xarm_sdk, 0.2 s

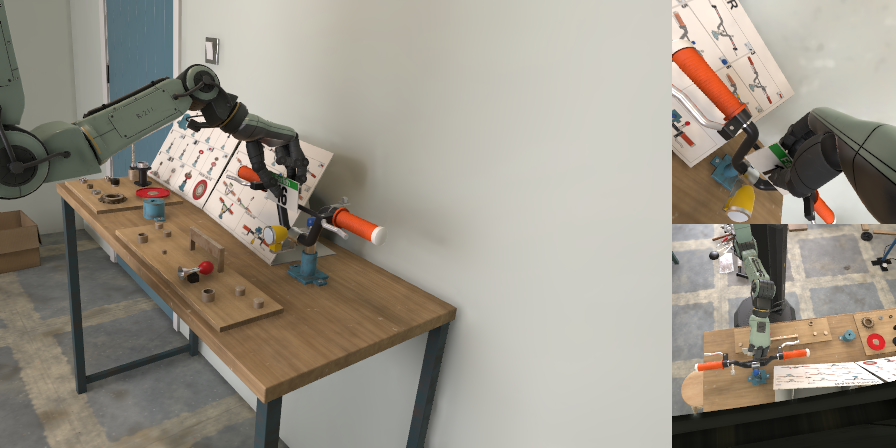R 522 284 215, 38 -18 -91, 82 52 24, 19, tips 20 37 149, 31 74 149, 8 76 150, -13 52 67. Base. Camera 450 -727 498, 17 93 -33, 98 -15 11
arm.set_servo_cartesian([522.2, 284.5, 215.4, 165.3, 19.9, 117.4])
arm.set_gripper_position(140)
arm.move_thumb(19.9, 37.0, 148.6)
arm.move_index(30.6, 74.4, 149.4)
arm.move_middle(8.0, 75.8, 149.6)
arm.move_ring(-13.4, 52.2, 67.3)
base.move(0.0, 0.0, 0.0)

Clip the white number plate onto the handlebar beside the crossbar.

arm.set_servo_cartesian([547.1, 285.3, 207.8, 167.1, 20.3, 118.3])
arm.set_gripper_position(29)
arm.move_thumb(22.7, 68.9, 136.5)
arm.move_index(28.6, 60.8, 144.8)
arm.move_middle(7.2, 60.2, 143.1)
arm.move_ring(-13.4, 52.3, 67.3)
